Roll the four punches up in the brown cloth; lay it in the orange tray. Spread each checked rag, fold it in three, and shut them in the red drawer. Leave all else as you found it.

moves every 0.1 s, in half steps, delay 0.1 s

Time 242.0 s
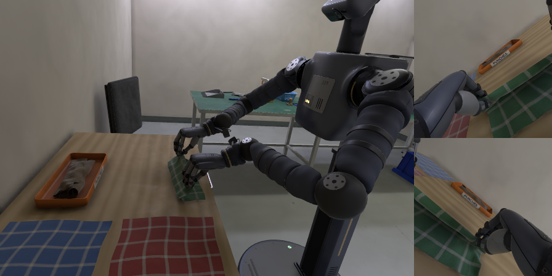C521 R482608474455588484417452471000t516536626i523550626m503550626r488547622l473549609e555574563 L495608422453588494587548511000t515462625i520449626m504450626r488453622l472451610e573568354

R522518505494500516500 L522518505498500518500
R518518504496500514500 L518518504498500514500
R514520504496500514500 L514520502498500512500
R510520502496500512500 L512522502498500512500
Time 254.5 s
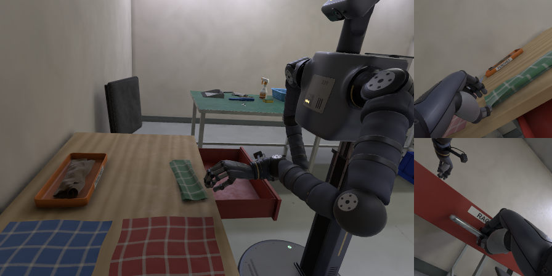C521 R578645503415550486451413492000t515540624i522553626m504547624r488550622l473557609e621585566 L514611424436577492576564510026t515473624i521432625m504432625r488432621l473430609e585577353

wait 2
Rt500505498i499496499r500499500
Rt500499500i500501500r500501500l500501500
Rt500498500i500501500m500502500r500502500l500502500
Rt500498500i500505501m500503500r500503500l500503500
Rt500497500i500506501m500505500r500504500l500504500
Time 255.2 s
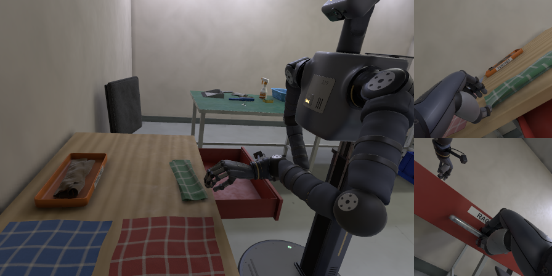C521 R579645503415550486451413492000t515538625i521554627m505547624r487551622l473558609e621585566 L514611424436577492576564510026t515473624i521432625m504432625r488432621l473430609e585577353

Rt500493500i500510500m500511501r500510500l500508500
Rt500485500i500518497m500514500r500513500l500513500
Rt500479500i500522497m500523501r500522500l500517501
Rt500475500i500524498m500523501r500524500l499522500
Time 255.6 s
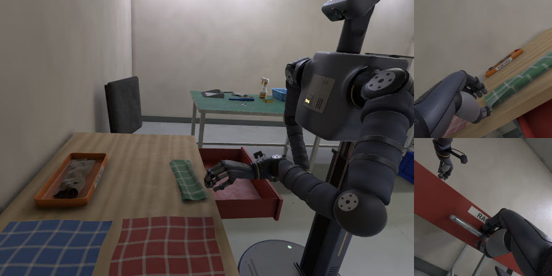C521 R579645503415550486450414492015t515530625i521563627m504558625r487560622l473567609e621585566 L514611424436577492576564510026t515473624i521432625m504432625r488432621l473430609e585577353

Rt500473499i500524500m500524501r500527500l499522497
Rt500477500i500524500m500525501r500523501l500520494
Rt500484499m500522500r500518499l501513495
Rt500490498i500515498m500517499r500512499
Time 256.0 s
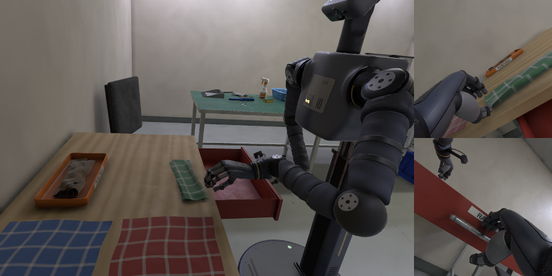C521 R580645503415550486450414492075t515499625i521590626m504588626r487592623l472594607e621585566 L514611424436577492576564510026t515473624i521432625m504432625r488432621l473430609e585577353

Rt500496499i500508498r500508499
Ri500508497l499503499
Rm499505500
hold
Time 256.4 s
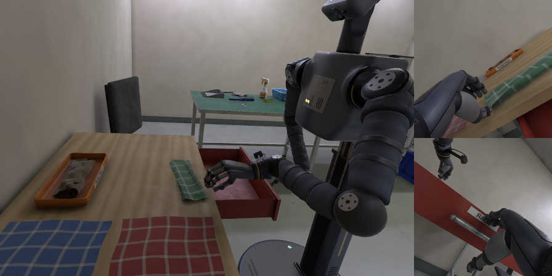C521 R580645503415550486451413492096t515489624i521605624m504602625r487605622l473601604e621585566 L514611424436577492576564510026t515473624i521432625m504432625r488432621l473430609e585577353

Ri499500500
Ri500497502m500505499
Ri500496502
hold
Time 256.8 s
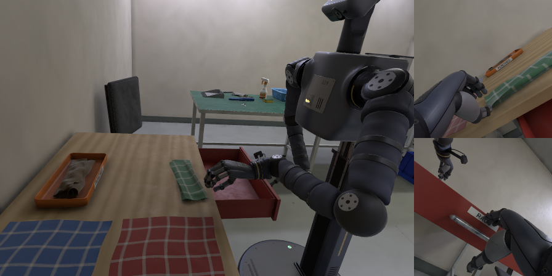C521 R580645503415550486451413492096t515490624i521608623m504603626r487605622l472602604e621585566 L514611424436577492576564510026t515473624i521432625m504432625r488432621l473430609e585577353

hold
Rm499505499
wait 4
Rm500504500
R500498500
R504496502
R516492504
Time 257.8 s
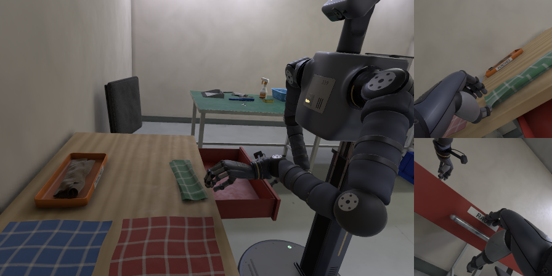C521 R580645503415550486451413492096t515490624i521604625m504605625r487605622l472602604e621585566 L514611424436577492576564510026t515473624i521432625m504432625r488432621l473430609e585577353

R532488509m500501500
R538482511m500497500
R532478511m500496500
R520468511
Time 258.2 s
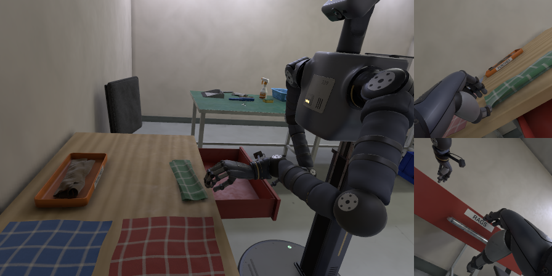C521 R585643505415550486450414492096t515490624i521604625m504608625r487605622l472602604e623583567 L514611424436577492576564510026t515473624i521432625m504432625r488432621l473430609e585577353

R506456512500498500500
R496442516500496500500
R491428520500494498500
R487422520500492498500
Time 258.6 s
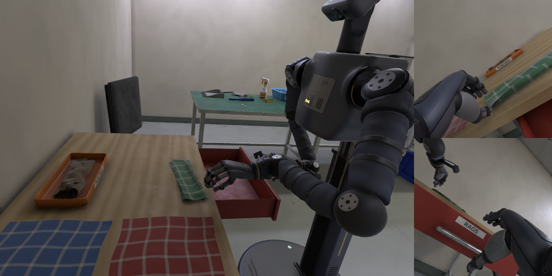C521 R587633507415551485450414491096t515490624i521604625m504605625r487605622l472602604e623577574 L514611424436577492576564510026t515473624i521432625m504432625r488432621l473430609e585577353

R485426520500492498500
R484442514500494498500
R482462506500494498500
R474478497500494498500
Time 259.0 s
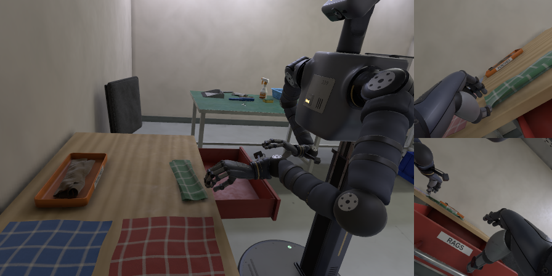C521 R584618511417553480449415488096t515490624i521604625m504605625r487605622l472602604e617566585 L514611424436577492576564510026t515473624i521432625m504432625r488432621l473430609e585577353

R462486493502494496500
R448490489502494496500
R436492484502494496500
R425492480500496494500
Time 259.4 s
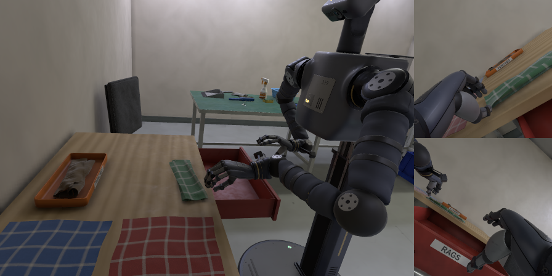C521 R576614510420555477447417484096t515490624i521604625m504605625r487605622l472602604e612562588 L514611424436577492576564510026t515473624i521432625m504432625r488432621l473430609e585577353

R415492476500496494500
R409494472502494494500
R403496467504494494500
R423496472502496494500
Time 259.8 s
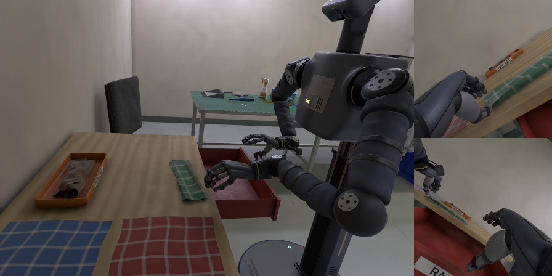C521 R558613504424559475444419481096t515490624i521604625m504604625r487605622l472602604e604562589 L514611424436577492576564510026t515473624i521432625m504432625r488432621l473430609e585577353

R462498485
hold
R502500502
hold
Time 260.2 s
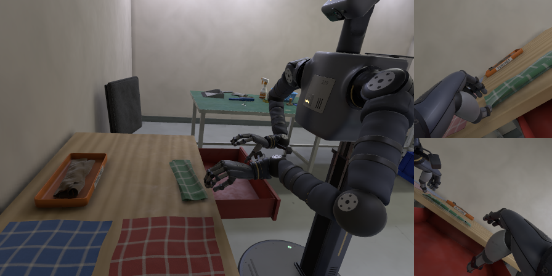C521 R548613501426562474442421480096t515490624i521604625m504604625r487605622l472602604e601563588 L514611424436577492576564510026t515473624i521432625m504432625r488432621l473430609e585577353

R482494492502500496500 L498498500t500509500i500492500m500491500r500491500l500491500
R449484477504498488500 L498492500500498496500t500518500i500483500m500485500r500484500l500483500
R427478468506498482500e462504497 L498490500500498492500t500525500i500476500m500479500r500477500l500480499
R423476466507498480500 L496490498502500488500t500525500i500474500m500476500r500479501l500480496
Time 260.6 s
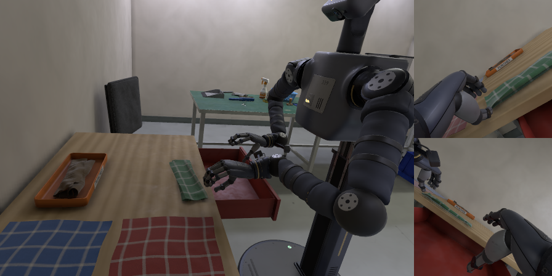C521 R543611498428565475439424478096t515490624i521604625m504604625r487605622l472602604e599563588 L514610424437577492577563510041t515481624i521425626m504425625r488424621l472422609e585576354

R425478466507496480500 L494490498502500488500t500521499i500482500m500477500r500482500l500484495
R427480468509496478500 L494490498502498488500t500513499
R429484470509498478500 L494492500500498486500i500496499r500491499l500494497
R431488472509500478500 L494494500500500484500
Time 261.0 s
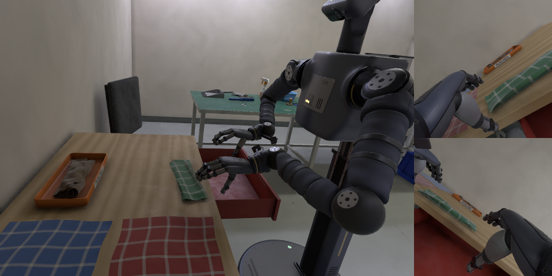C521 R527607491440577477428436472096t515490624i521604625m504604625r487605622l472602604e590566586 L513608424444583492582556512095t515509624i521398626m504397626r488400622l472400605e583575353

R433494474509500476500e435516472 L492494498502500482500r500497500
R433496474509500472500e427512468 L488494498504500482500
R435498474511502470500e425510464 L482496498505500478500
R437500476511502470500e423504460 L476498497503500476500
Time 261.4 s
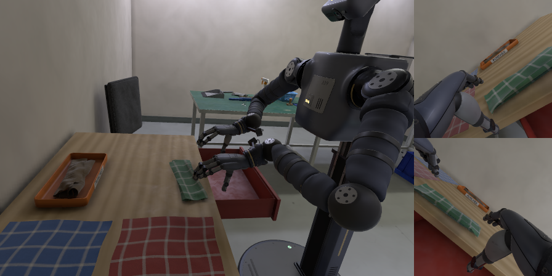C521 R514606486452586482420449469096t515490624i521604625m504604625r487605622l472602604e576570580 L512607424454589493588547513096t515510624i521399626m504396625r488395621l472397603e580573353

R439502478511502470500 L474498497503500474500
R441502480511502468500 L474496497503500472500
R445502481511500470500 L474496497505500474500e470476505
R449502481509500474500 L474498497505500476500
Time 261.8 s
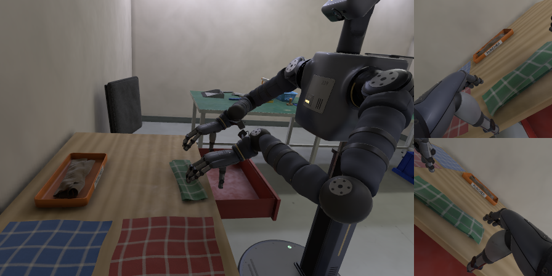C521 R499606481476597491409474467096t515490624i521604625m504604625r487605622l472602604e559570570 L507607423474596496595526514096t515510624i521399626m504396625r488395622l472397603e575569354

R450506483509500478500 L474502497505500476500
R450508485509500478500 L474506499503500476500
R456510487507500480500 L476508499503500478500
R462512487504500484500 L478512497503500480500
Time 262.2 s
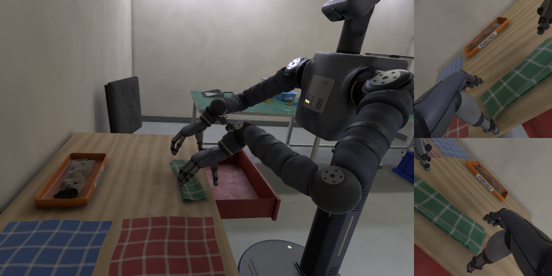C521 R488608477494600498406494465096t515490624i521604625m504604625r487605622l472602604e548569560 L502607423492600499599508514096t515510624i521399626m504396625r488395622l472397603e569565356

R472514491504500488500 L486514500502500486500
R486514496 L494514500
R496514498 L498516500500500498500
R502516500 L500516500
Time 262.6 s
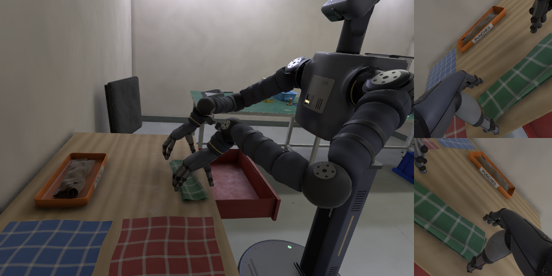C521 R482611475503600501406504465096t515490624i521604625m504604625r487605622l472602604e543568554 L499610423503600500599497514096t515510624i521399626m504395625r488395622l472397603e566564358

R502516502 L502516500
R500518502 L502518500
R500518500 L502520500
R504520500 L502520500
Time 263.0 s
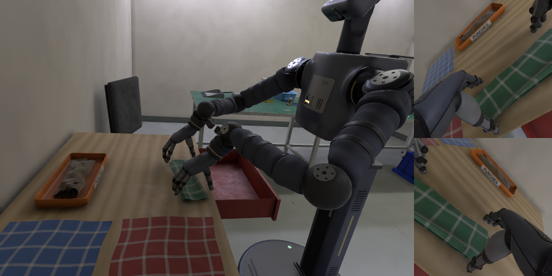C521 R482614476503600501406503465096t515490624i521604625m504604625r487605622l472602604e544570554 L499614423503600500599497514096t515510624i521399626m504395625r488395622l472397603e567566359

R504516500 L502516500
hold
hold
hold
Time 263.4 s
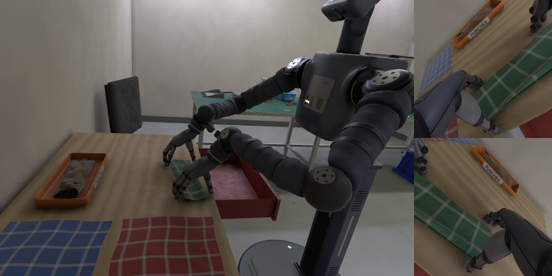C521 R483617475503600501406503465096t515490624i521604625m504604625r487605622l472602604e545571554 L499618423503600500599497514096t515510624i521399626m504396625r488395622l472397603e568567359

R506500500500502500500 L504498500
R512500502 L510498500500502500500
R514498504 L512500500e502494492
R516498504500502500500 L512500500
